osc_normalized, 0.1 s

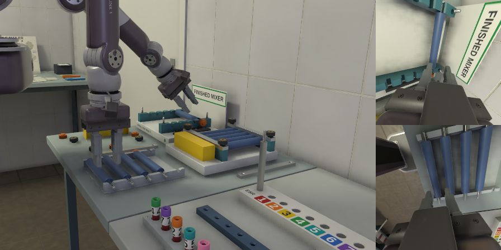R 276 -163 64, 0 0 -100, 100 0 0, 33. L 660 110 104, 64 -1 -77, 77 0 64, 31. Base. Camera 43 -875 339, 51 82 -25, 85 -52 3

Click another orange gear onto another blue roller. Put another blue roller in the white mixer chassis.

[-0.010, 0.005, -0.030, -0.014, -0.002, 0.003, 0.30, -0.093, -0.049, 0.022, 0.009, 0.063, -0.016, 0.20, 0.000, 0.000, 0.000]
